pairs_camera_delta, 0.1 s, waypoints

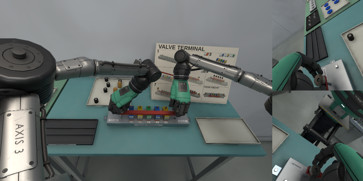R 185 84 567, -6 74 67, -5 67 -74, 23, tips 15 28 124, 24 66 126, 7 66 126, -10 41 66, -22 39 59. L -65 81 559, -4 74 67, 97 -14 22, 23, tips 15 -27 125, 24 -65 126, 6 -65 126, -10 -40 66, -22 -39 59. Base. Camera 535, 4 -73 -68

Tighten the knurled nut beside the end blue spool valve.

R: position x=+1 y=-1 z=+1 rotation rx=-1.4 ry=+28.3 rz=+25.8 grip=-17 thumb thumb_x=+2 thumb_y=+16 thumb_z=-5 index index_x=-1 index_y=-9 index_z=-3 middle middle_x=-1 middle_y=-10 middle_z=-4 ring ring_x=+0 ring_y=+0 ring_z=-3 little little_x=+1 little_y=+0 little_z=-3 | L: position x=+1 y=+1 z=+0 rotation rx=-1.4 ry=+28.3 rz=+25.4 grip=-17 thumb thumb_x=+2 thumb_y=-21 thumb_z=-8 index index_x=-2 index_y=+10 index_z=-4 middle middle_x=+0 middle_y=+9 middle_z=-5 ring ring_x=+0 ring_y=+0 ring_z=-3 little little_x=+1 little_y=+0 little_z=-2 | base forward=+0 left=+0 turn_left=+0.0
